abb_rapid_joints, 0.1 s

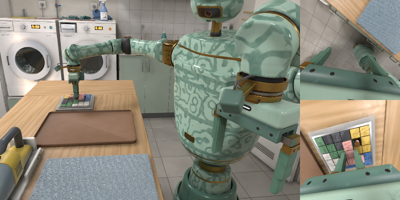R joints 96 81 -93 83 122 -101 54, 442 -565 48, 0 1 -100, -37 -93 -1, 25. L joints 156 74 -128 110 155 -127 78, 400 406 233, 0 0 -100, 0 -100 0, 110. Torso joints 293. Base. Camera 715 606 469, -49 -80 -36, -86 51 3
T_ROB_R: MoveAbsJ [95.8,80.9,-92.6,82.5,122.1,-101.4,54.4], vmax, fine, tool0;
T_ROB_R: g_MoveTo 24.7;
T_ROB_L: MoveAbsJ [156.4,74.0,-128.1,110.1,154.5,-127.4,78.4], vmax, fine, tool0;
T_ROB_L: g_MoveTo 110.0;
Set_torso [292.9];
Set_base [0.0,0.0,0.0];

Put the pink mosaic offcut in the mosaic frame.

T_ROB_R: MoveAbsJ [95.6,81.0,-92.6,82.8,122.0,-101.1,54.3], vmax, fine, tool0;
T_ROB_R: g_MoveTo 0.0;
